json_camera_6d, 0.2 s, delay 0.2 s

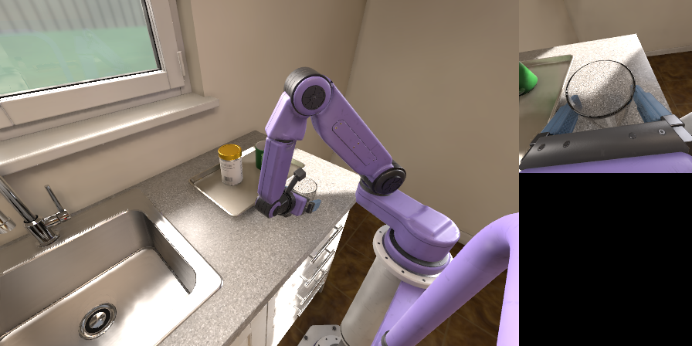R 136 77 720, 54 0 84, 78 37 -50, 94. Camera 1441, 0 -80 -60
{"arm": {"position": [0.136, 0.077, 0.720], "rotation": [0.308, -0.931, -0.197, 0.784, 0.365, -0.501], "gripper": 0.094}}

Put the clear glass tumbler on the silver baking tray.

{"arm": {"position": [0.136, 0.076, 0.719], "rotation": [0.308, -0.931, -0.197, 0.784, 0.366, -0.501], "gripper": 0.070}}
